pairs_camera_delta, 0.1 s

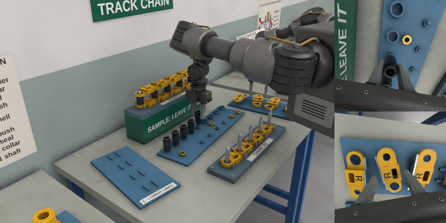R 480 -93 1584, 5 91 42, 93 11 -35, 62. L 141 15 1350, 4 91 42, 76 24 -60, 31. Base. Camera 667, -4 -91 -42

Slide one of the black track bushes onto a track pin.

R: position x=+0 y=+0 z=-1 rotation rx=+0.1 ry=+0.0 rz=+0.0 | L: position x=+27 y=-27 z=-26 grip=-31 | base forward=+0 left=+0 turn_left=+0.0
